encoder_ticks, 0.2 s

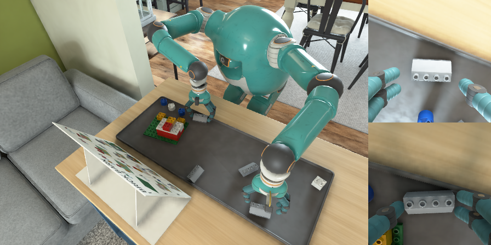R joints 131 26 -85 89 102 -81 -33, 441 110 30, 0 1 -100, -54 84 0, 65, tips 0 -41 145, 12 42 146, -12 40 147. L joints 119 86 -95 56 -73 87 -63, 576 547 61, 0 1 -100, 53 -85 -1, 76, tips 0 47 146, 12 -46 147, -12 -45 147. Torso joints 337. Base. Camera 921 679 775, -39 -57 -72, -77 63 -8
3543,2339,1076,3056,3204,1123,1674,65,0,-41,145,12,42,146,-12,40,147,3403,3024,967,2687,1219,3038,1331,76,0,47,146,12,-46,147,-12,-45,147,337,0,0,2048

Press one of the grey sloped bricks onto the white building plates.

3541,2335,1068,3056,3196,1123,1679,47,0,-36,145,12,37,147,-12,35,147,3403,3023,967,2684,1219,3039,1330,76,0,47,146,12,-47,147,-12,-46,147,336,0,0,2048
